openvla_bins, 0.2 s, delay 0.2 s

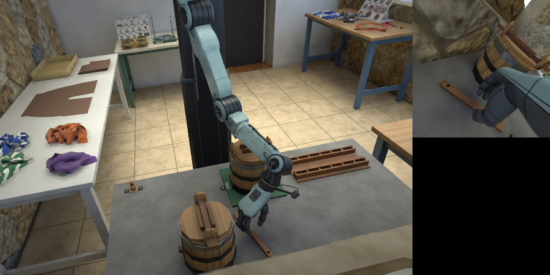R 181 335 1076, 9 82 57, -88 33 -35, 36, tips 20 29 149, 30 83 150, 8 84 150, -13 48 80. Base. Camera 935, -8 -83 -56

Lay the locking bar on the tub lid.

128 129 128 128 127 129 79 128 128 128 128 128 128 128 128 128 128 128 128 128 128 128
